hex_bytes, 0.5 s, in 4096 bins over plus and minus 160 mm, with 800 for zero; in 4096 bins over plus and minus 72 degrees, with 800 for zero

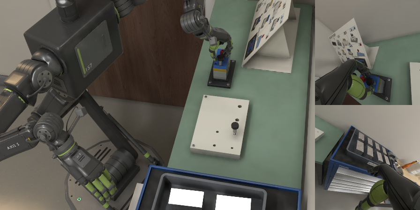R -279 1099 704, 0 100 0, 82 0 -57, 96, tips 15 -12 123, 21 106 124, 4 106 125, -13 107 122, -28 104 102. L 122 1167 1267, 0 100 -1, -88 0 -48, 28, tips 15 -25 124, 24 -68 126, 6 -68 125, -10 -40 66, -21 -39 60. Base. Camera 1302, -7 74 66, 100 10 0

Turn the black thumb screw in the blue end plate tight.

8018088018008008000008008008008008008008008008008008008008008008008078048238077FA4DDF868246C378F7EA8A97C480188F7BD7FD7F77D98077FF7E2800800800
